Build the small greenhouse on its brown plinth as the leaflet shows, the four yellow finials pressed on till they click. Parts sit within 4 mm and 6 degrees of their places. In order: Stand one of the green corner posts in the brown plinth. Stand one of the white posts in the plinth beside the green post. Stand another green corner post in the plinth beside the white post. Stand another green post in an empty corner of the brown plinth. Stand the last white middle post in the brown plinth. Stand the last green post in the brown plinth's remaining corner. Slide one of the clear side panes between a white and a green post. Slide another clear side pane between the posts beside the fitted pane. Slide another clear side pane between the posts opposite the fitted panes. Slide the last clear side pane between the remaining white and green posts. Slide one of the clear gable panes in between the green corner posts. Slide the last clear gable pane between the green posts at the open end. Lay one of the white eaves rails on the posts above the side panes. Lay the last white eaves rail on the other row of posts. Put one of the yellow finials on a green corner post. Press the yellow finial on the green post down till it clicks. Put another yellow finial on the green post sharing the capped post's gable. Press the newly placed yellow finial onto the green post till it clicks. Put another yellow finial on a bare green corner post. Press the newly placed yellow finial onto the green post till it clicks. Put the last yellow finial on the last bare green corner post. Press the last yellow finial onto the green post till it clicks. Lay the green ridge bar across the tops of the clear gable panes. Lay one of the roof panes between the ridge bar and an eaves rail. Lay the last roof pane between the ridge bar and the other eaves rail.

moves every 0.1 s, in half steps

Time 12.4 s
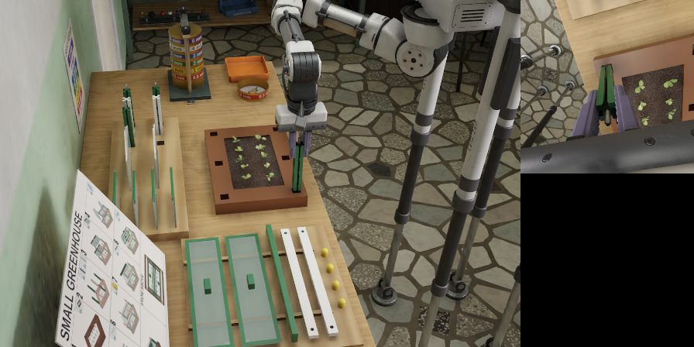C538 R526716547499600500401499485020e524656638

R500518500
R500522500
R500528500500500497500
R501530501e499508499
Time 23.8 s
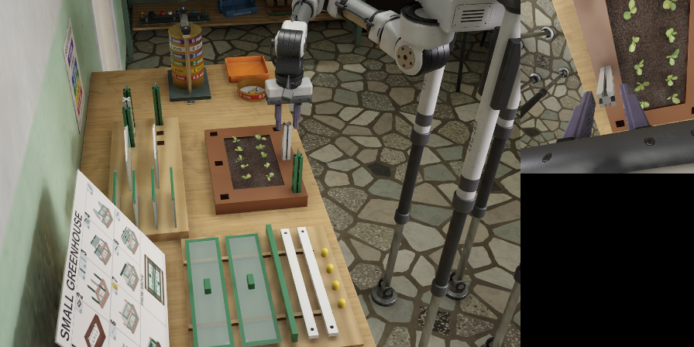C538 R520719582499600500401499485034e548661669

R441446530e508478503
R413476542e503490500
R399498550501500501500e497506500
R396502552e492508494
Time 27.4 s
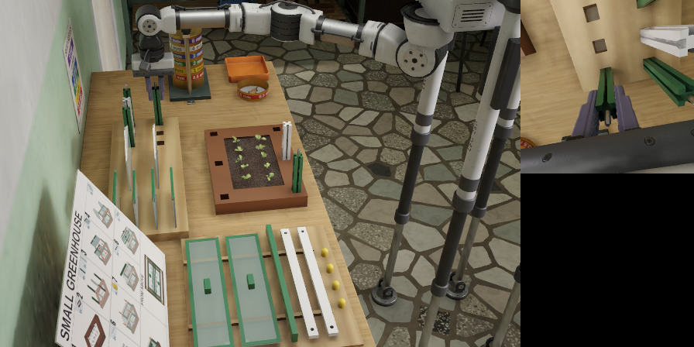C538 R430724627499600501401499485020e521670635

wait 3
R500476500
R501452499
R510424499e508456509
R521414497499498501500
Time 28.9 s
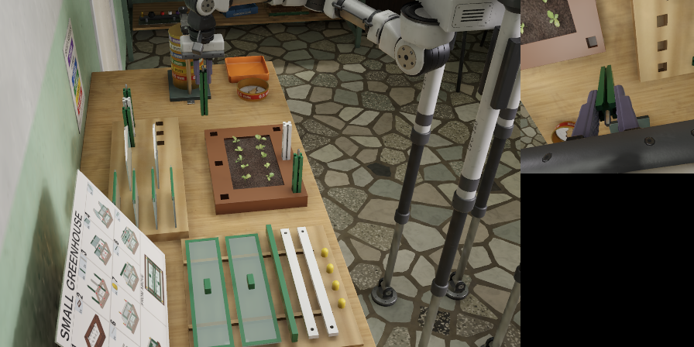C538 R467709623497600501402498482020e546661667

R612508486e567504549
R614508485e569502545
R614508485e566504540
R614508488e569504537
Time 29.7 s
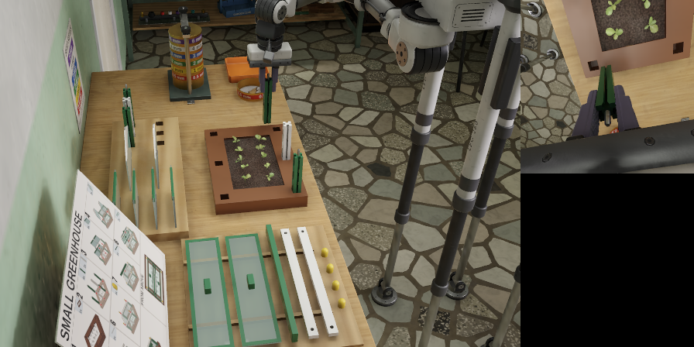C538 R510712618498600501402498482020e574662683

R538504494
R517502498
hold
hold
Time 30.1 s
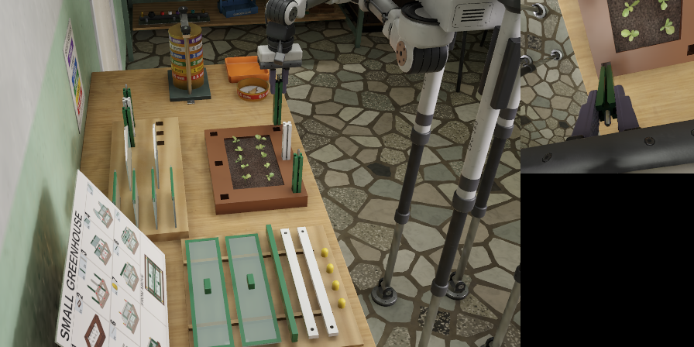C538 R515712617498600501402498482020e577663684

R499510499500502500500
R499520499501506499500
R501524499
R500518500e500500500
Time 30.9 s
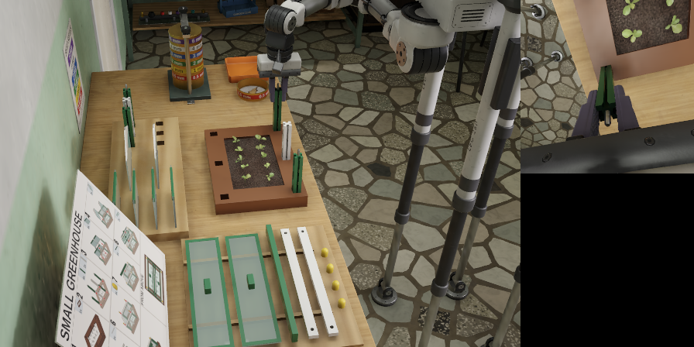C538 R515719617499600501401499485020e576665684

R500530500
R500528500
R503518500
R503506500
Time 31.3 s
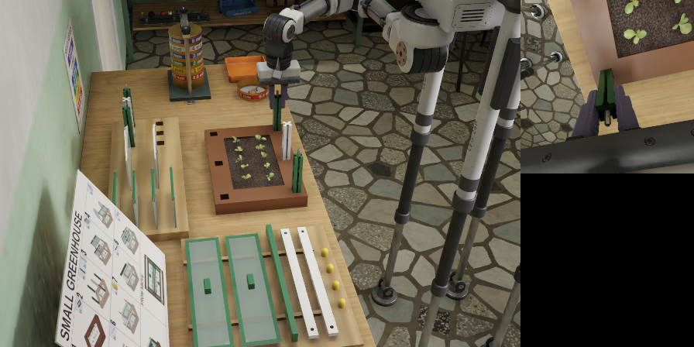C538 R515724617499600501401500485020e576668684

hold
hold
R501502499500500497514
hold
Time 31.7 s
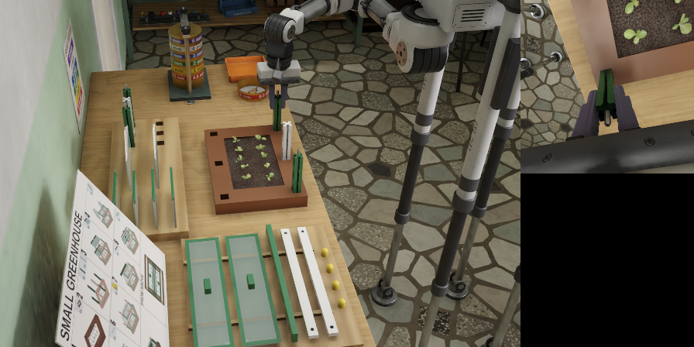C538 R515724617499600501401499485020e576668684

hold
hold
R500500500500500500500
hold
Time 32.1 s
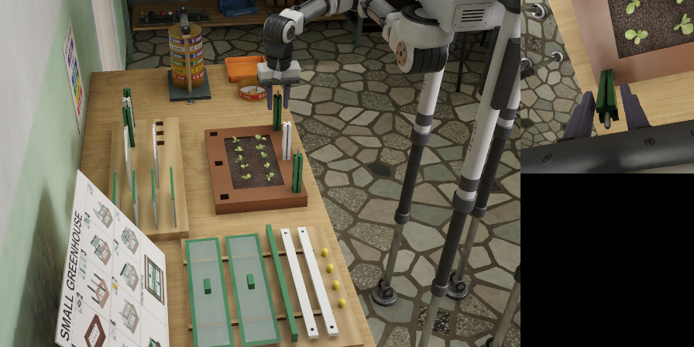C538 R515725617500600501401500485034e575668684

R500488500
R500466500
R499438501e500464497
R496414501e497452494
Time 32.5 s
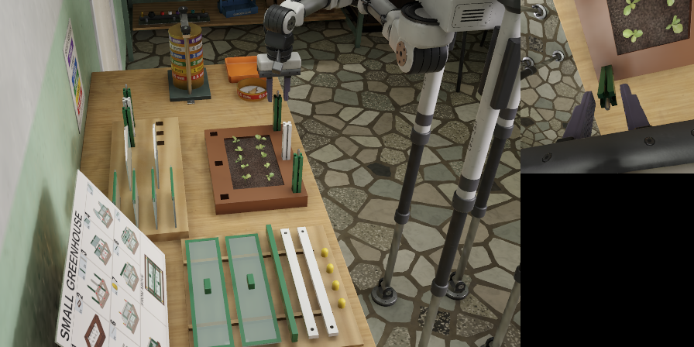C538 R515716617500600501401500485034e576665684

R475412496500500500504e482452489
R440432490499500501500e454470480
R407462485497500503500e431482469
R392484483e422488463
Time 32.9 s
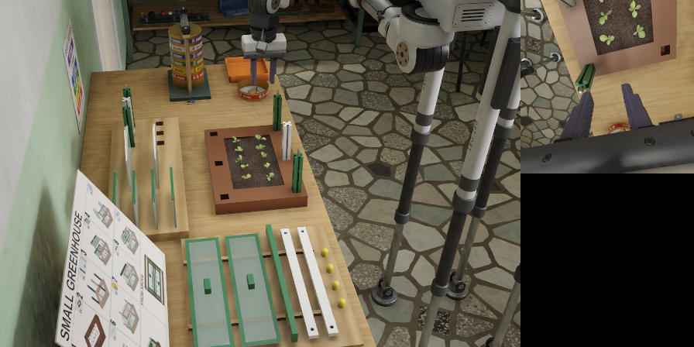C538 R502704615499600500401499485038e568658680

R389494483e420490457
R387498484e417498451
R387500484e419500447
R387502484e424500445
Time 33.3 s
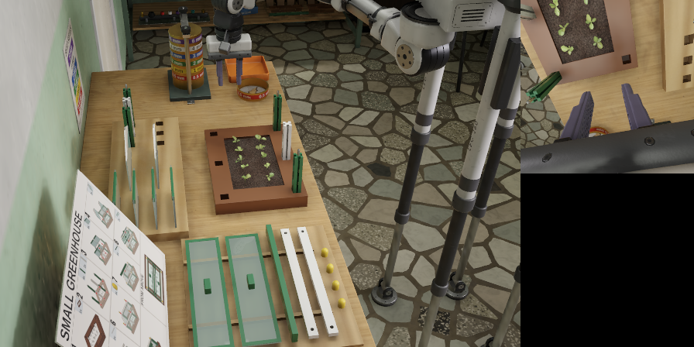C538 R480703611499600500401499485038e551657670

R387500484e423500437
R387500484e428500433
R387500484501500501500e429500426
R386500485e428502416
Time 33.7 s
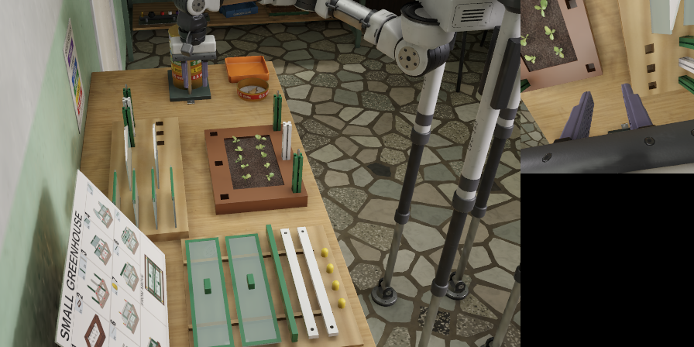C538 R458703608499600500401499485038e536657657

R389502486e430504409
R394508486e437506405
R418520488
R454534494
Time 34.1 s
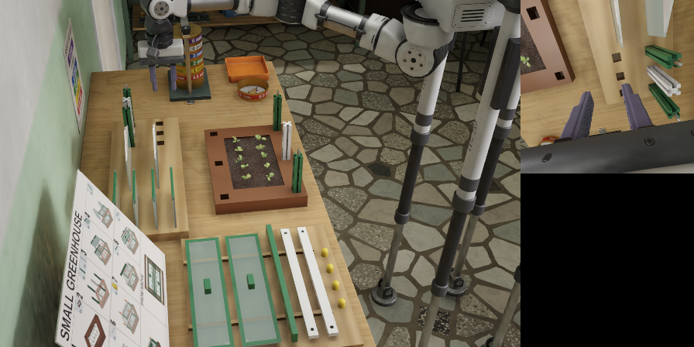C538 R439704605499600500401499485038e524658639

R484536501
R497522503
hold
hold
hold
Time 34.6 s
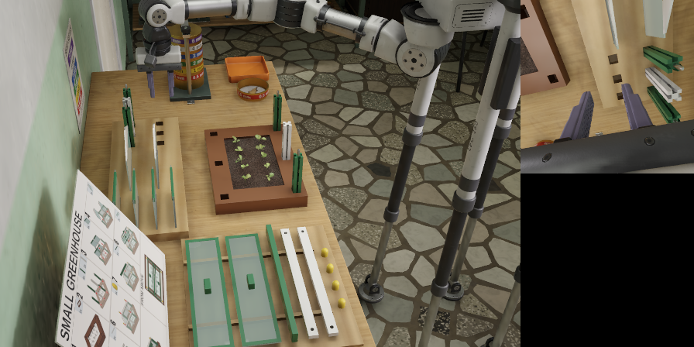C538 R438708605498600500401499485038e523661637

B501500500
B509501500
B525503500
B541504500
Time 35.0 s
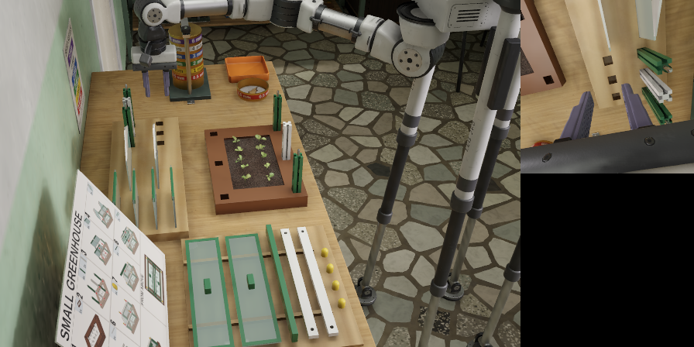C538 R435707604498600500401498485038e519661636

B550504500
B549504500
B540504500
B523502500
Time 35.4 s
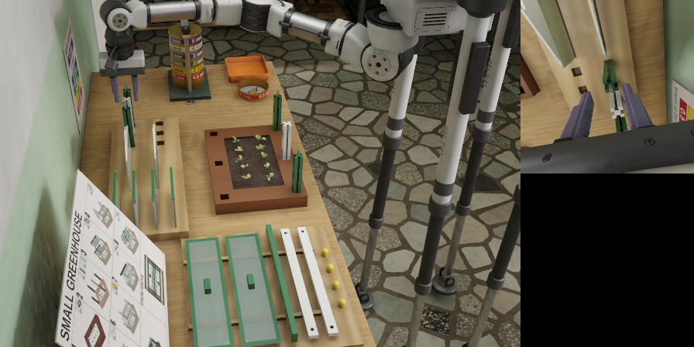C538 R414709599499600500401499485038e501661632

hold
hold
hold
hold
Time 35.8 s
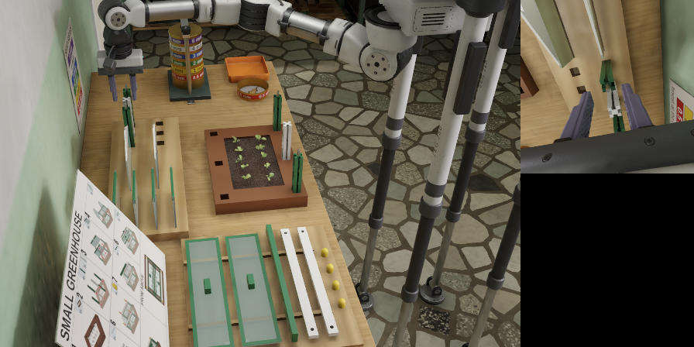C538 R415708599498600500401498485038e499661631

hold
hold
hold
hold
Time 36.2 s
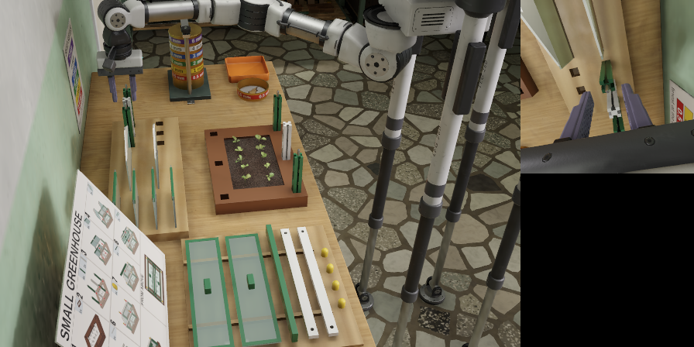C538 R414708599498600500401498485038e499661631

R500504500
R500520500
R499538501
R499554501
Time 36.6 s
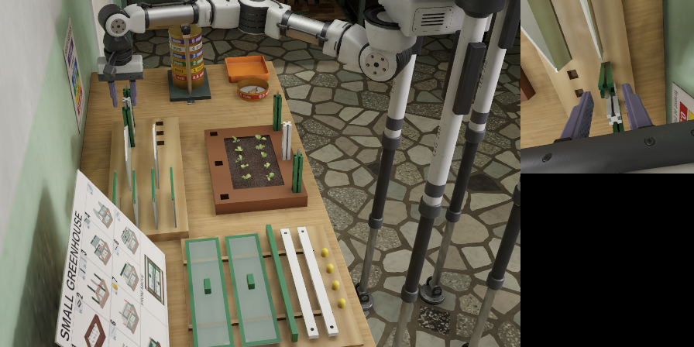C538 R414713599498600500401498485038e499663632

R500558500
R500554500
R500544500
R500526500
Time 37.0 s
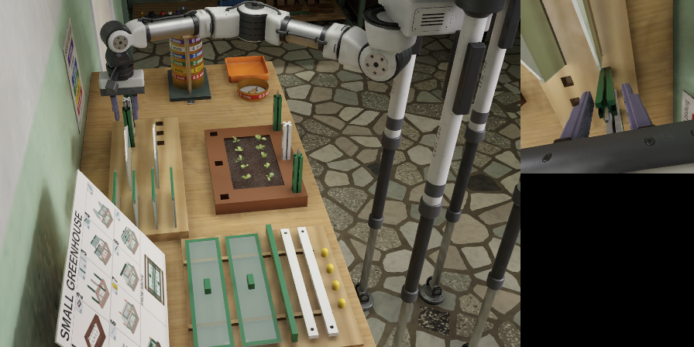C538 R414723599499600500401499485038e499669633

R500510500
hold
R500500500500500500462
hold
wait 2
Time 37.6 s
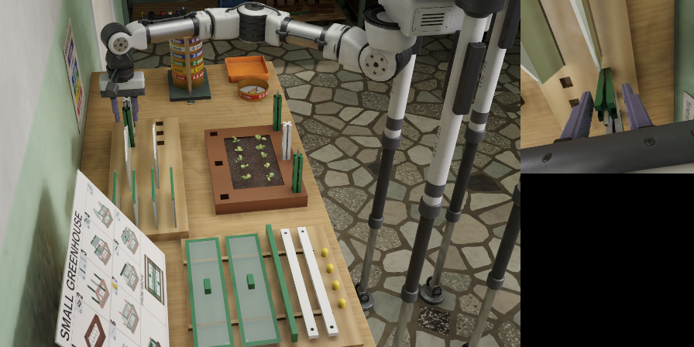C538 R414724599498600500401498485034e499669633

hold
hold
hold
hold
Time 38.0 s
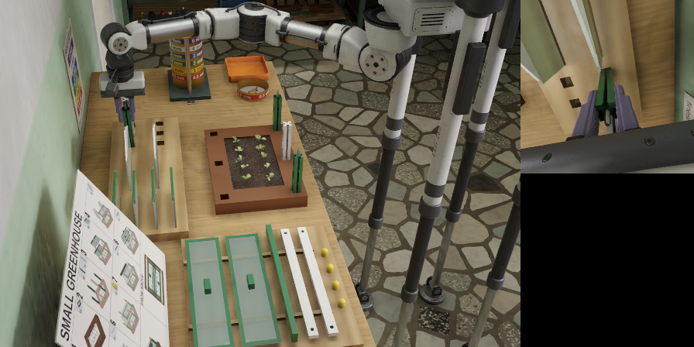C538 R414724599499600500401499485020e499669633

R499478499e503480500
R499452499
R500418500
R500400500
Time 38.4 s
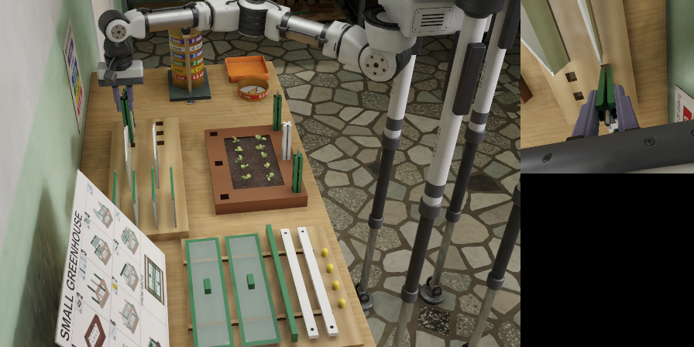C538 R414713599498600500401498485020e499664632

R500388503
R500386500e501440477
R501386499e498440472
R506388495e500440470
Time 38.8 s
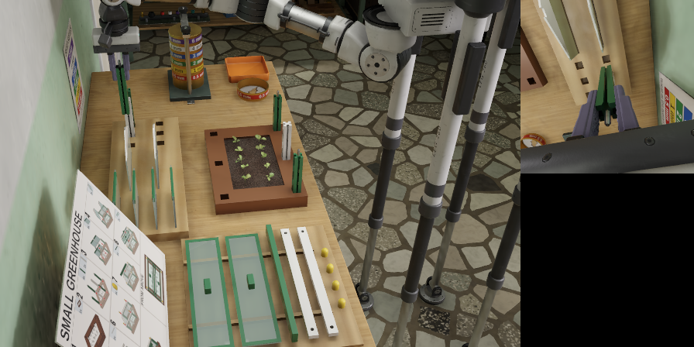C538 R415690599498600500401498485020e499653628

R521400481e505450482
R541416465e517454504
R562454446500496500500
R576490435499494499500
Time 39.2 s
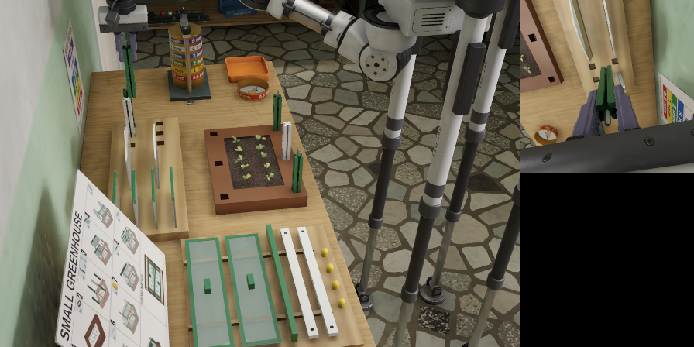C538 R424676591498600500401498483020e502644628

R581520428
R582532427499498499500e515512537
R582538427e514510530
R584538428e509508522
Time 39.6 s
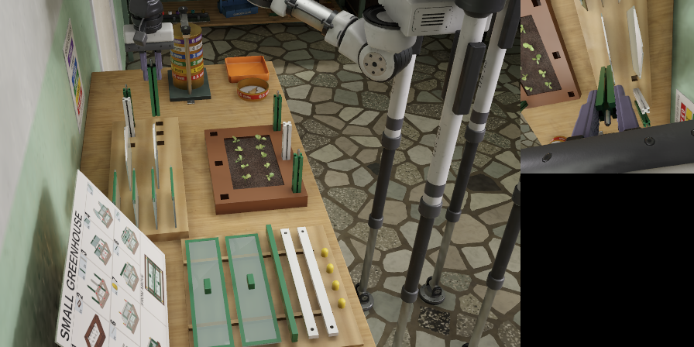C538 R440682576498600500402498482020e505646636

R584538428e504512513
R582536427e500510506
R582536427e496510498
R582536427e493508493
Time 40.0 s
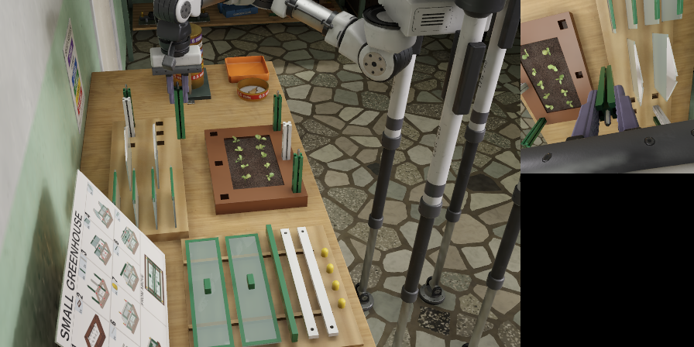C538 R457689562498600500402498482020e506648638

R582536427e489506485
R581536428e487506480
R581536428e483506472
R579542432e481508471
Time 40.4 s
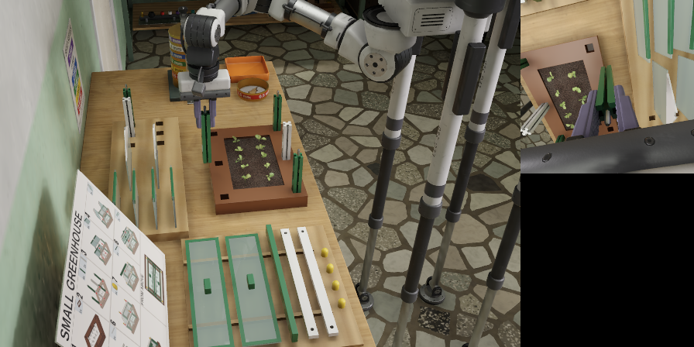C538 R473697547498600500402498482020e503649634

R563558445e481516474
R545572461e484526482
R522570480
R507552493
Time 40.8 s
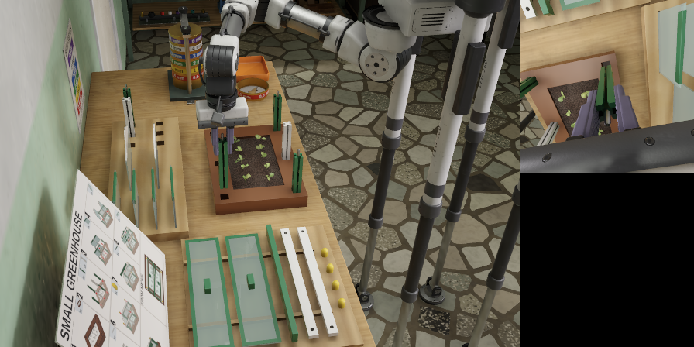C538 R481709541498600499402498482020e500653630

R500530500
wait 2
R500498500
hold
R500504500500502500500
